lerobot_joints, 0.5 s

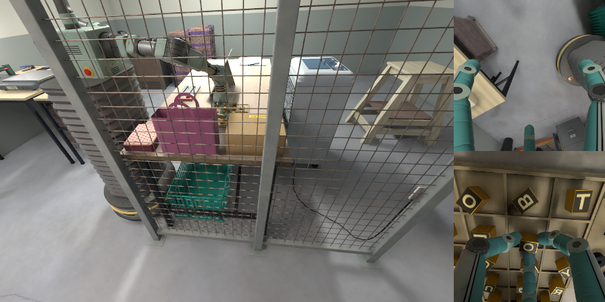R joints 86 117 -118 93 -108 68 69, 102 -680 30, -1 0 -100, 37 93 0, 23, tips 0 -21 145, 18 11 145, -14 8 144. L joints 92 -15 76 97 -46 -131 55, 467 413 270, 0 0 -100, 0 -100 0, 142, tips 0 82 147, 71 -41 147, -71 -41 147. Torso joints 356. Base. Camera -905 -906 579, 76 16 -63, 17 -98 -5
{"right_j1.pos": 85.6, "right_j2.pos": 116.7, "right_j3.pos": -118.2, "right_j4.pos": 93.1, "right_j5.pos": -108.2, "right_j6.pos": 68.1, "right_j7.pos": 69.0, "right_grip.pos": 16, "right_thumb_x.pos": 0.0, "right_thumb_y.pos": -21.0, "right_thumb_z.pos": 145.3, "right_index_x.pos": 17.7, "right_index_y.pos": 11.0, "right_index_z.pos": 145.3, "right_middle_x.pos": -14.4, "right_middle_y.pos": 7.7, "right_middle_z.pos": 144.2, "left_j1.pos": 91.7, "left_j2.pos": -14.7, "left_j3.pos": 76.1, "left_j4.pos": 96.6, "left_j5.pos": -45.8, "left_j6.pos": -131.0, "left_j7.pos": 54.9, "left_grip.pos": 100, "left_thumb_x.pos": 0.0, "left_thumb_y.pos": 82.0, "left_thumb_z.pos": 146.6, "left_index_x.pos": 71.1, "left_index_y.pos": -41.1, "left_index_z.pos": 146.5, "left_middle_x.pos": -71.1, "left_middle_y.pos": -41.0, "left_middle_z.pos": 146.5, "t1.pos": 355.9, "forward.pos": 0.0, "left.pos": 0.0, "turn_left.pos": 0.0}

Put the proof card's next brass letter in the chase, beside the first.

{"right_j1.pos": 81.2, "right_j2.pos": 118.8, "right_j3.pos": -110.3, "right_j4.pos": 97.3, "right_j5.pos": -109.4, "right_j6.pos": 72.9, "right_j7.pos": 69.3, "right_grip.pos": 5, "right_thumb_x.pos": 0.0, "right_thumb_y.pos": -11.7, "right_thumb_z.pos": 141.7, "right_index_x.pos": 8.4, "right_index_y.pos": 1.5, "right_index_z.pos": 139.3, "right_middle_x.pos": -8.4, "right_middle_y.pos": 5.1, "right_middle_z.pos": 141.7, "left_j1.pos": 91.7, "left_j2.pos": -14.6, "left_j3.pos": 76.1, "left_j4.pos": 96.6, "left_j5.pos": -45.7, "left_j6.pos": -131.0, "left_j7.pos": 54.9, "left_grip.pos": 100, "left_thumb_x.pos": 0.0, "left_thumb_y.pos": 82.0, "left_thumb_z.pos": 146.6, "left_index_x.pos": 71.1, "left_index_y.pos": -41.1, "left_index_z.pos": 146.5, "left_middle_x.pos": -71.1, "left_middle_y.pos": -41.0, "left_middle_z.pos": 146.5, "t1.pos": 355.9, "forward.pos": 0.0, "left.pos": 0.0, "turn_left.pos": 0.0}
